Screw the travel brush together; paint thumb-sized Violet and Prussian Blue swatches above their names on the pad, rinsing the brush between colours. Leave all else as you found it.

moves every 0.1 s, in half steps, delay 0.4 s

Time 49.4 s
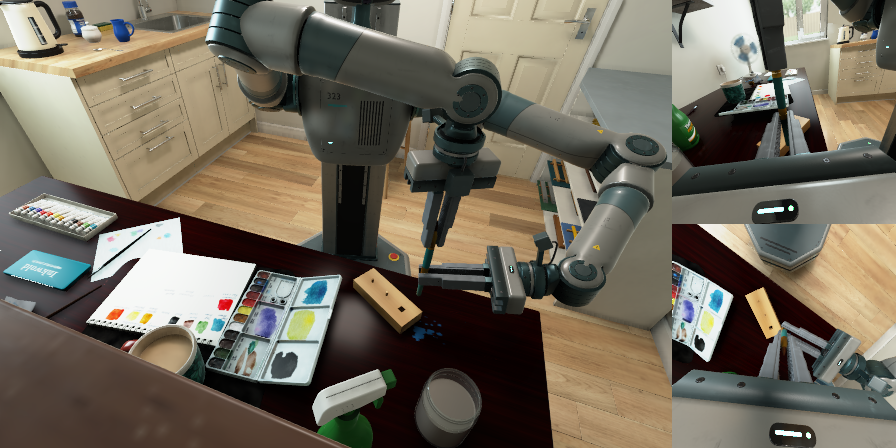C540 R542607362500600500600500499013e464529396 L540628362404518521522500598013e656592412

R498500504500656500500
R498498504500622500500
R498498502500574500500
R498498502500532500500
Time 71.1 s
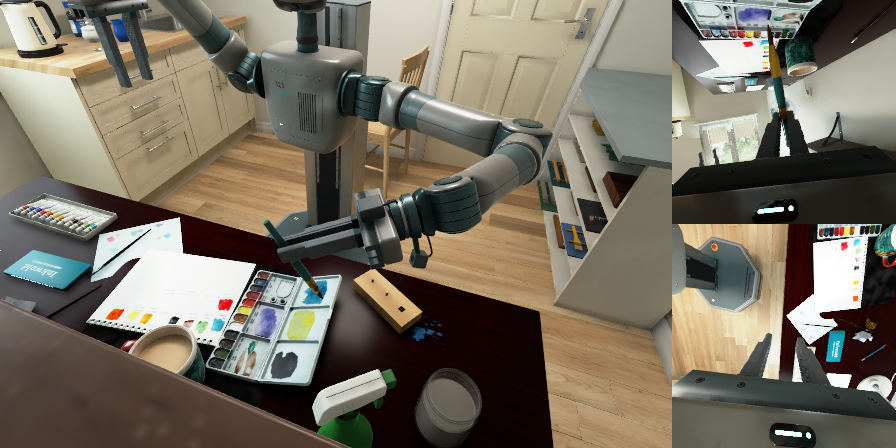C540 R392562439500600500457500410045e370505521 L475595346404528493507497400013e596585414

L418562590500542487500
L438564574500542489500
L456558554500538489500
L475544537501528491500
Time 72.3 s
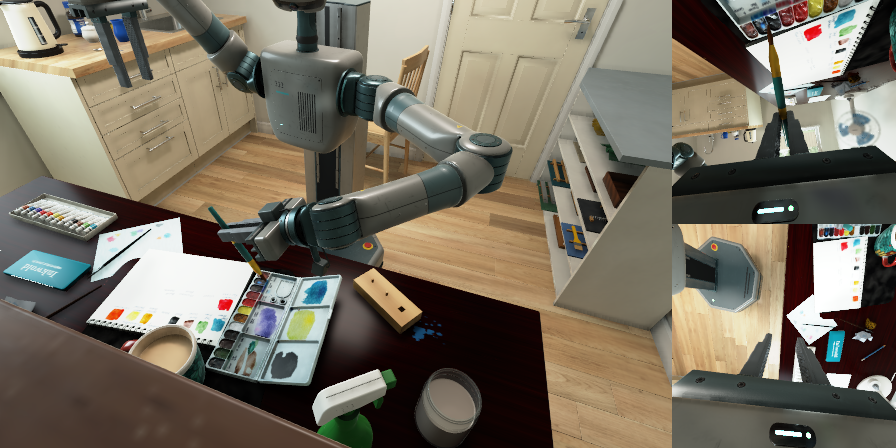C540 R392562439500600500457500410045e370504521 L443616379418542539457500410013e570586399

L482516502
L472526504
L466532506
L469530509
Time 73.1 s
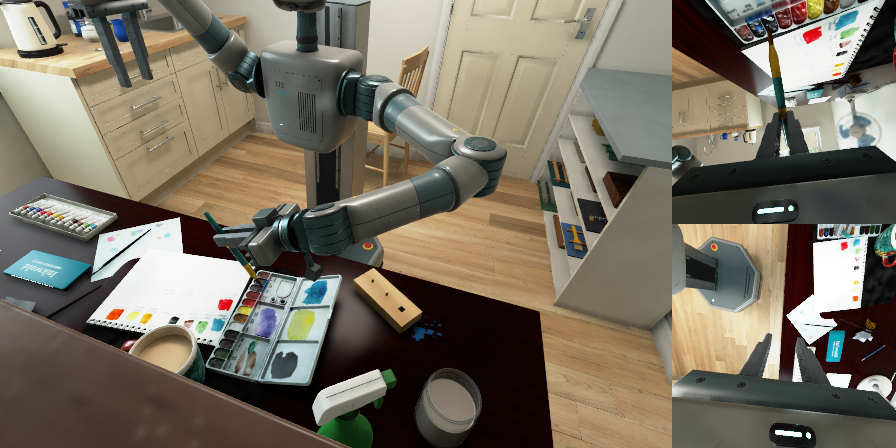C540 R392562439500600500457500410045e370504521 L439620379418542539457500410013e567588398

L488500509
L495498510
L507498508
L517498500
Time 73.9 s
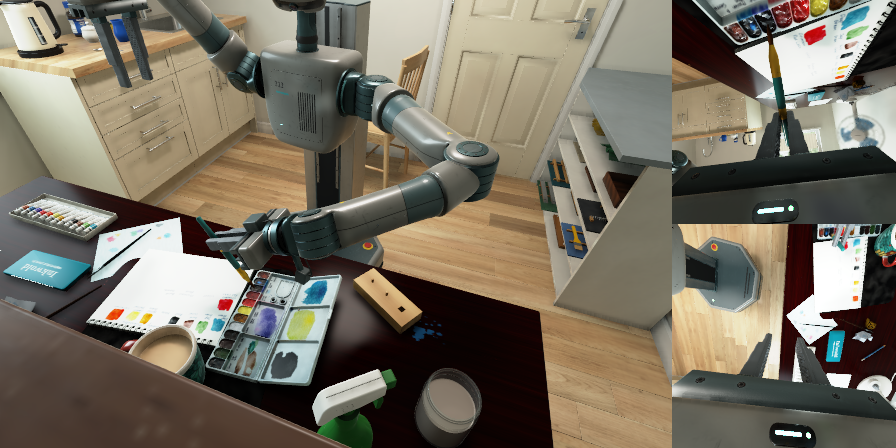C540 R392562439500600500457500410045e370504521 L435623381418542539457500410013e565589397

L480498509500500500500
L491498510
L504496505
L509484501
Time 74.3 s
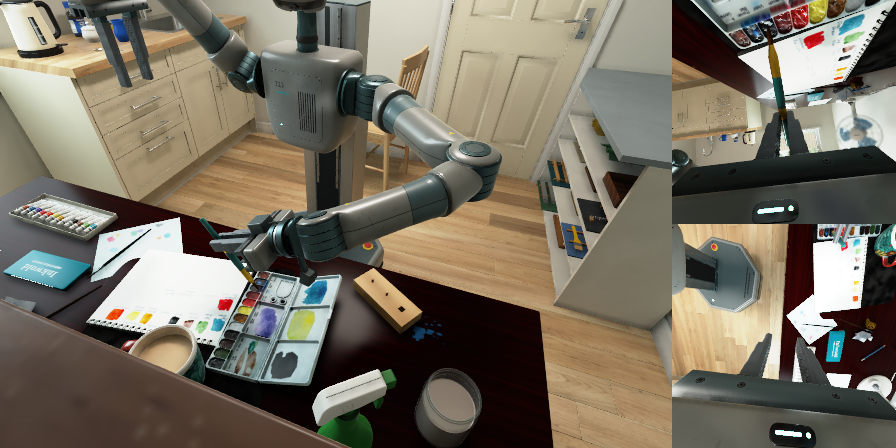C540 R392562439500600500457500410045e370504521 L437623379418542539458500409013e566589397

L504472499e501484502
Re500502494 L487462494500498500500
L472464487
L453472477500496500500
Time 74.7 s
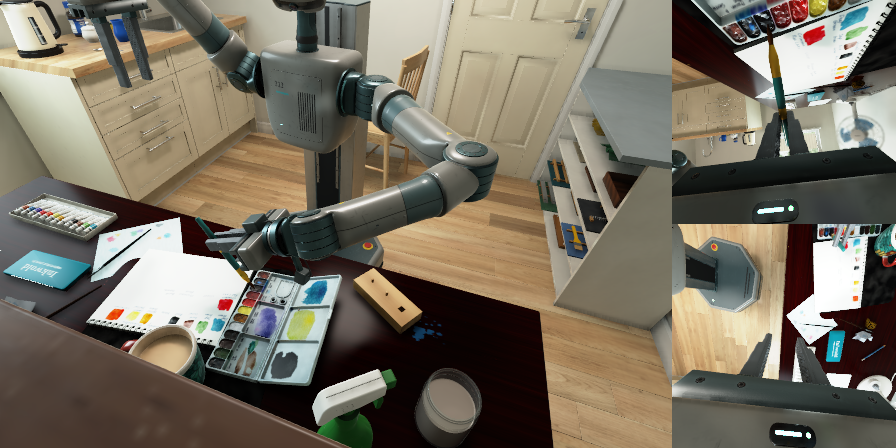C540 R392562439500600500457500410045e370504521 L435624380418542539457500409013e564589396

L441486466
L431492463500496500500
L431494463500494500500
L440496469
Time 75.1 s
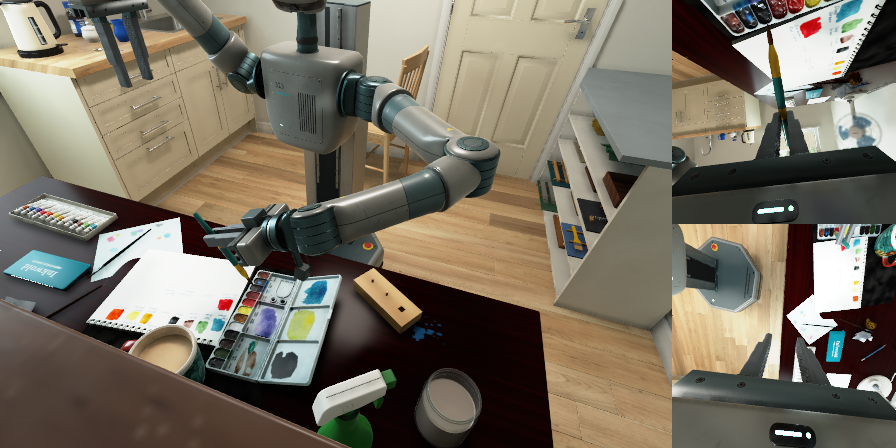C540 R392562439500600500457500410045e370505521 L434619379418542538458500409013e563586396

L452496475498494501500
L466496483
L477496489
hold
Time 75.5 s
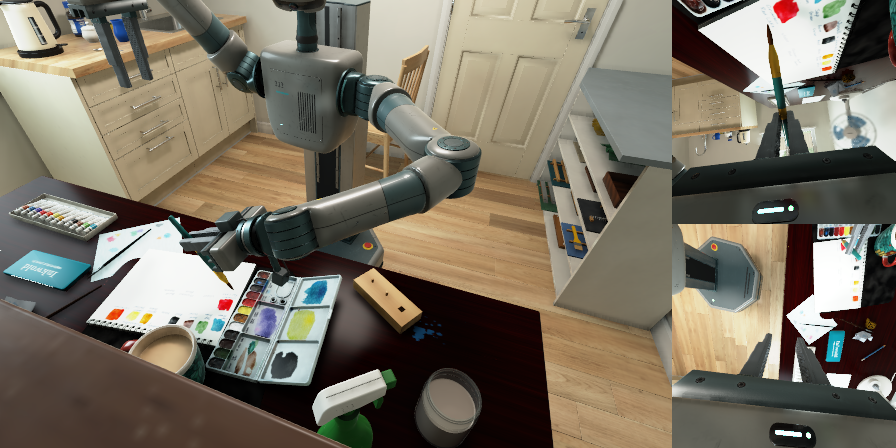C540 R392562439500600500457500410045e370504521 L424617373417542537460501409013e553585393

hold
L498498501
hold
hold
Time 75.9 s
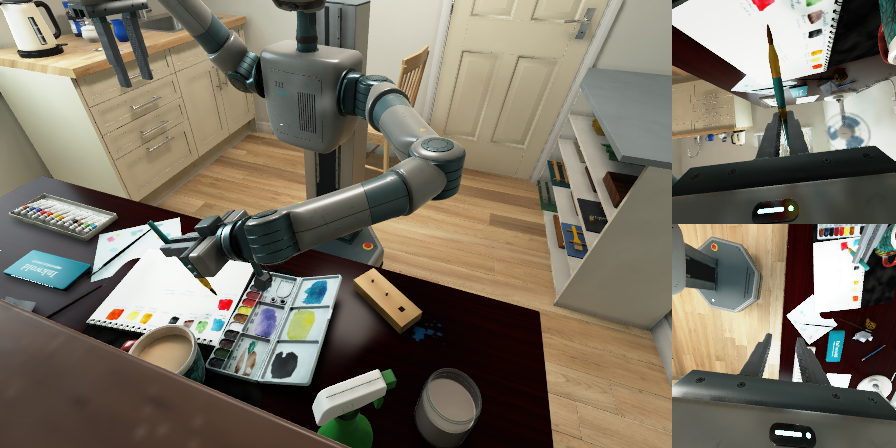C540 R392562439500600500457500410045e370504521 L417617369416542535462500408013e546585392

hold
L494506496
L487514488501500502500
L478522480
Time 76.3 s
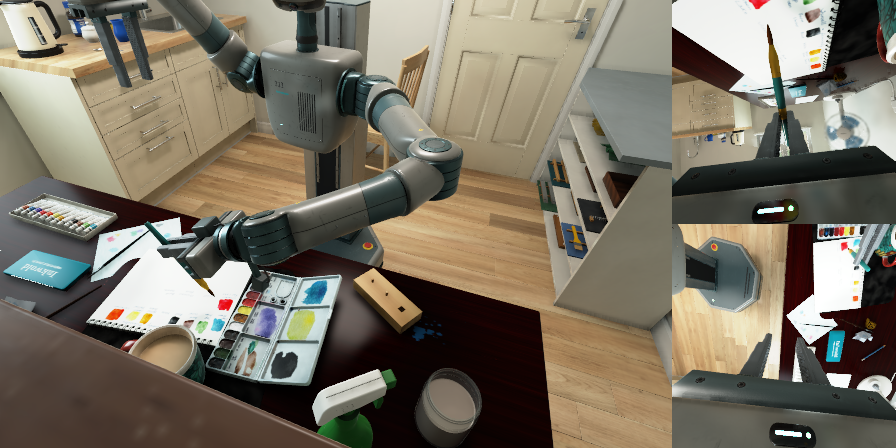C540 R392562439500600500457500410045e370504521 L417617369416542535462500408013e545585392

L472528481501500504500
L471524491
L473522501
L483510506
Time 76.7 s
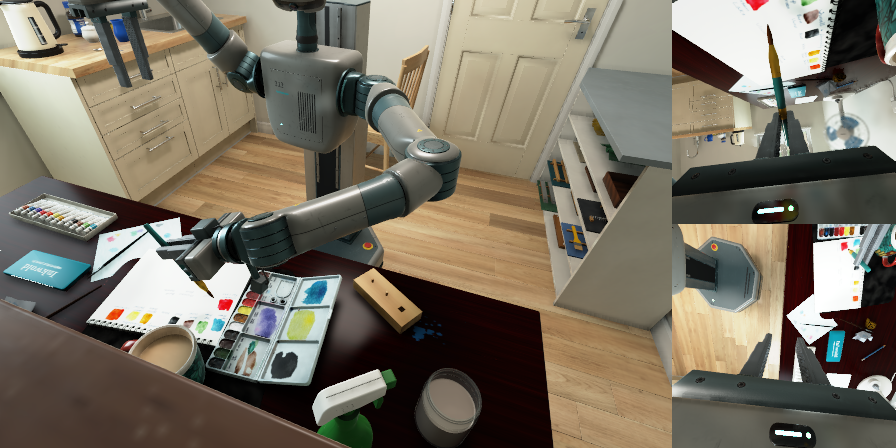C540 R392562439500600500457500410045e370504521 L416618368416542535462500408013e544586391

hold
hold
hold
L501500508
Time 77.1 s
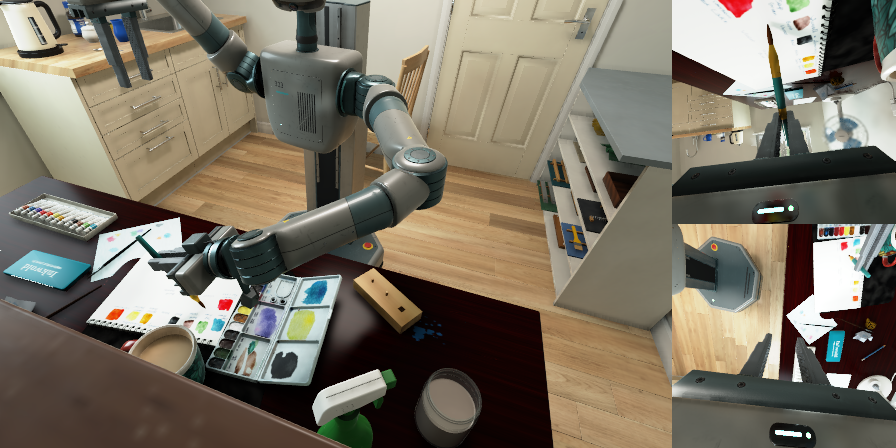C540 R392562439500600500457500410045e370504521 L412623365415540535462500408013e539590391

L501500515
L503498520
L504498522
L504498522
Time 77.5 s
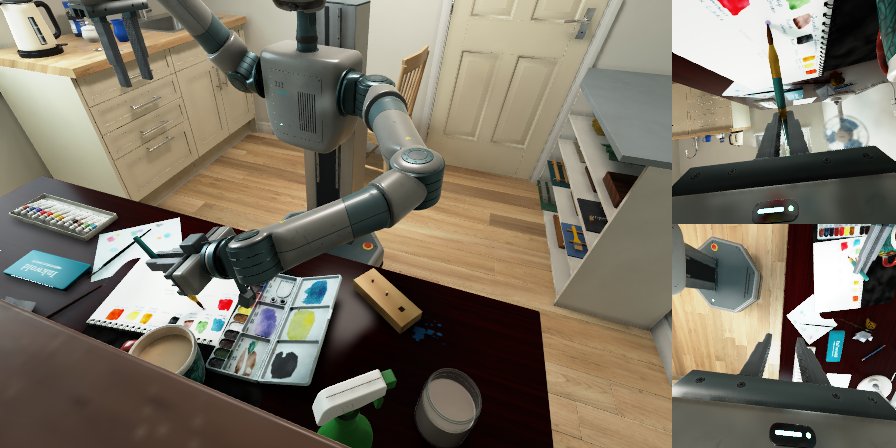C540 R392562439500600500457500410045e370504521 L411623366416540535462500408013e538590390

L503498520
L499498515
L495498510
L492498507
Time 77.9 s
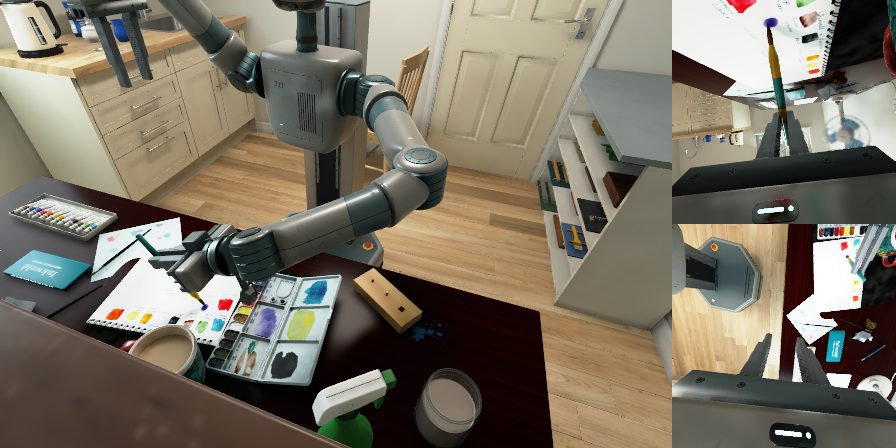C540 R392562439500600500457500410045e370504521 L411623368415540535462500408013e540590391

L491498503
L490498497
L492498490
L495498485
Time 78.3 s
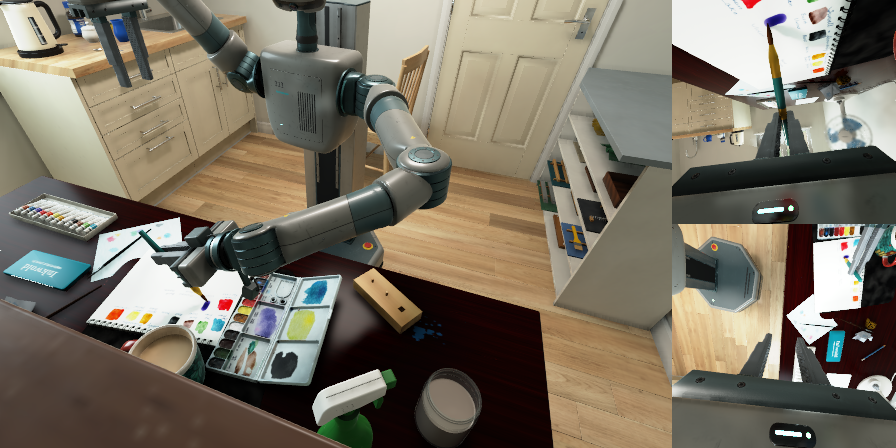C540 R392562439500600500457500410045e370504521 L411623370415540535462500408013e541589391

L496498484
L496498484
L496498484
L495498491
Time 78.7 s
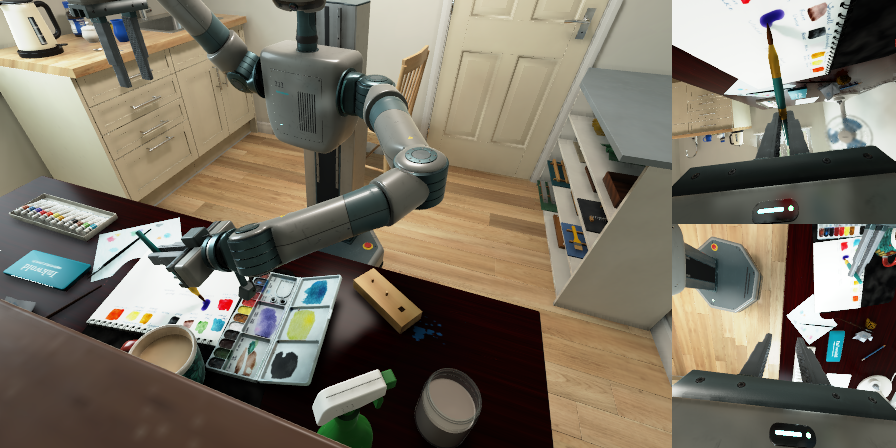C540 R392562439500600500457500410045e370504521 L410623370415540535462500408013e539589391

L492498496
L490498502
L489498506
L493498511
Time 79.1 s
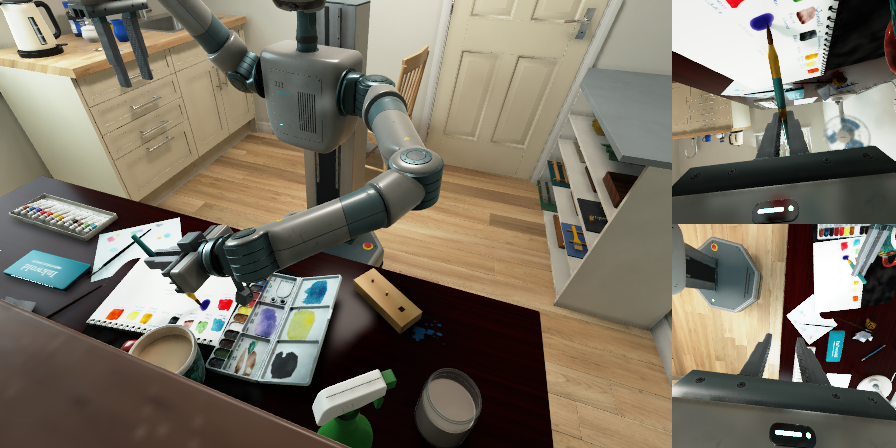C540 R392562439500600500457500410045e370504521 L409623367416540535462500408013e537590390

L498498518
L501498521
L504498522
L503498520
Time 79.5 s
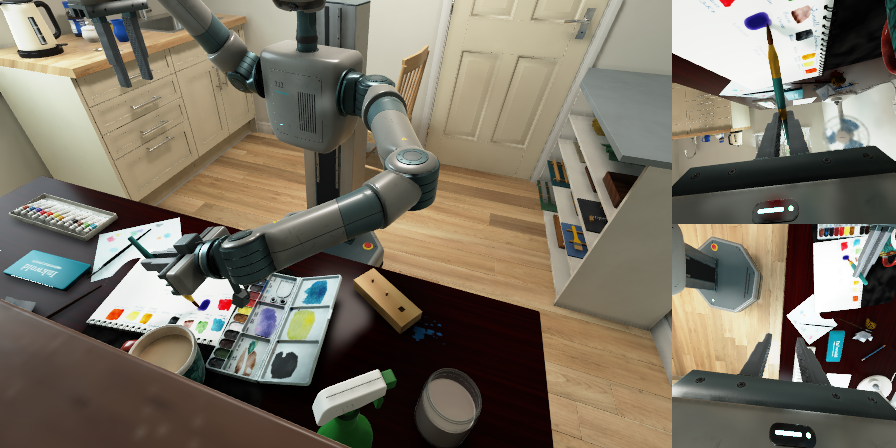C540 R392562439500600500457500410045e370504521 L408623366416540535462500408013e535590390

L505498519
hold
L503496508
L501482504
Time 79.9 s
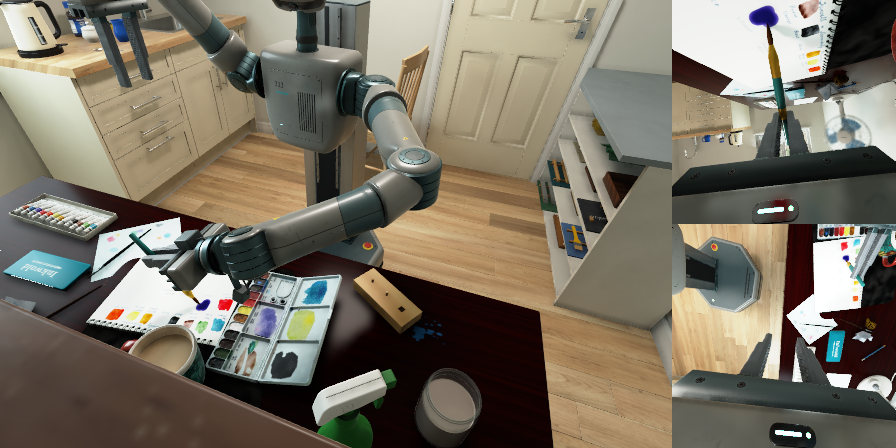C540 R392562439500600500457500410045e370504521 L407623369415540535462500408013e537590390

L506464500500498500500
L526444489500492500500
L551434475499486498500
L580432458499480498500
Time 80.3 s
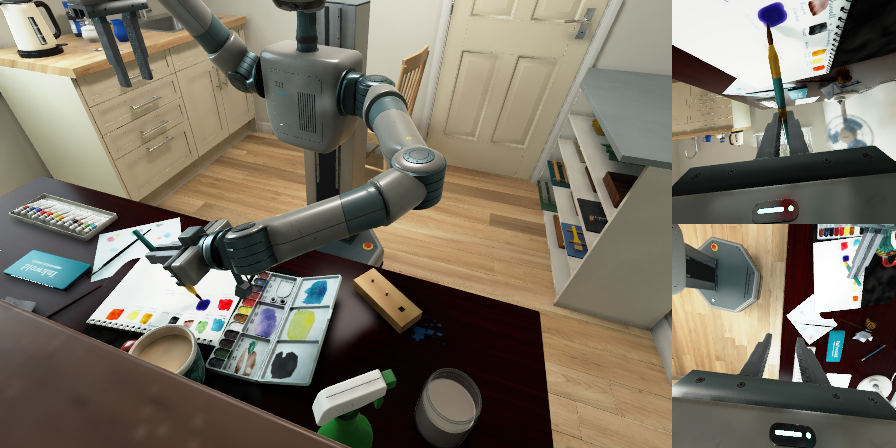C540 R392562439500600500457500410045e370504521 L408623371415540535462500408013e539590391

L605434445499476498500
L621438435499474498500
L628444432499474498500
L630450431499474498500
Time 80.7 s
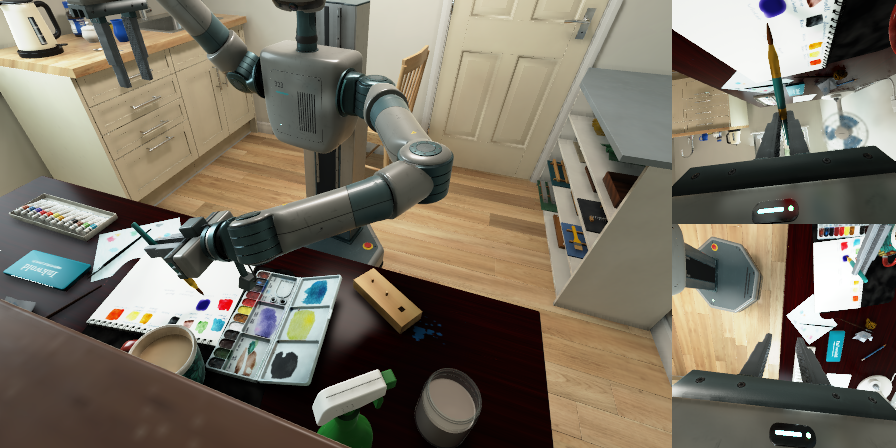C540 R392562439500600500457500410045e370504521 L411617369414540532465500406013e543585391

L631454433499474498500
L633460432499474498500
L635464432499476498500
L634468430500476500500
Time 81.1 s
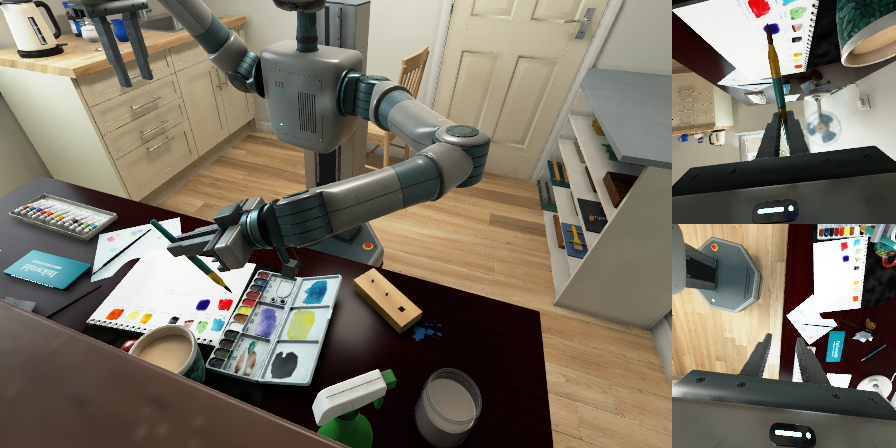C540 R392562439500600500457500410045e370504521 L430607359411541519479500402013e559579395

L636470429500478500500
L636472429500478500500
L637476431500478500500
L637478431500478500500e545498530
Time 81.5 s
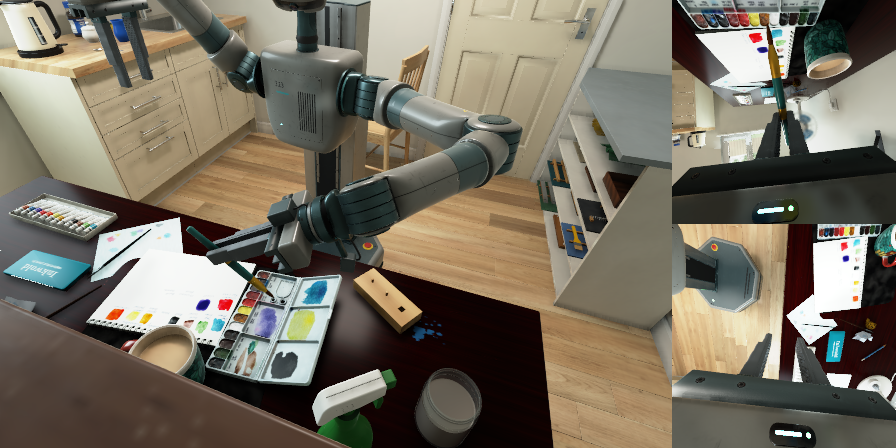C540 R392562439500600500457500410045e370504521 L451600347409542506494500400013e575577402

L639480430498478501500
L639482430498480501500
L639484432498480501500
L639486430501482502500
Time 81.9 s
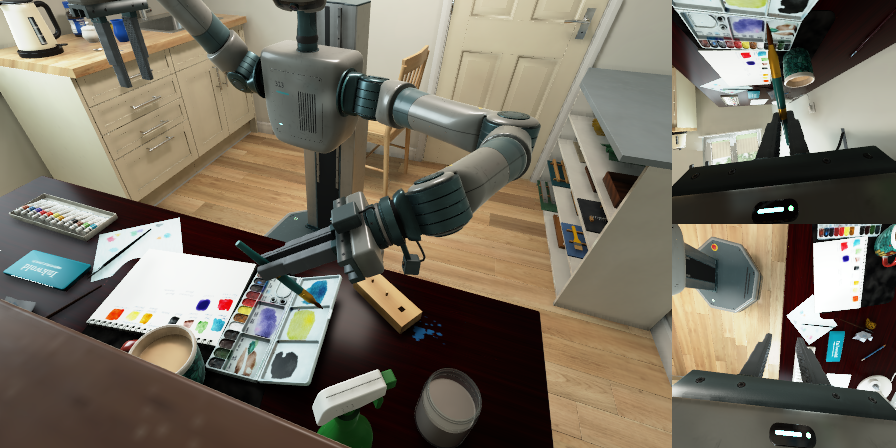C540 R392562439500600500457500410045e370504521 L471596337409542496504500400013e585578407

L639488430501482502500
L639490430499482503500
L635492434498482501500
L627494439498482501500
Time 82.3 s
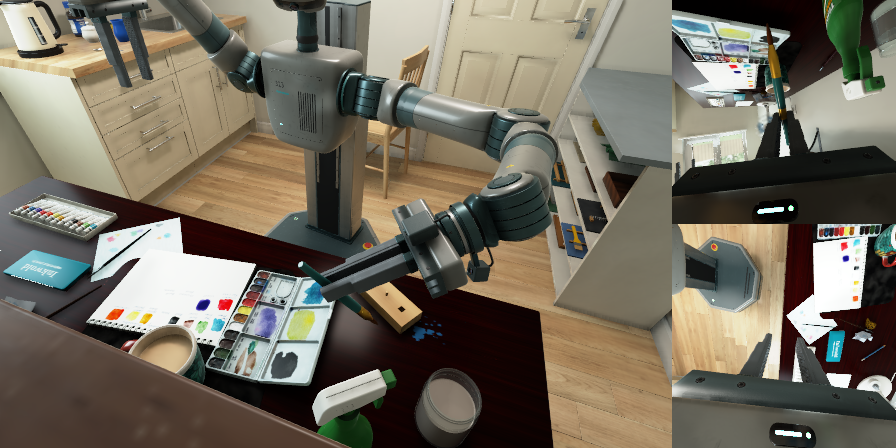C540 R392562439500600500457500410045e370504521 L497593323410541484518500402013e591578412

L612494446500484500500
L583494459500488500500
L556494473498492501500
L527496486
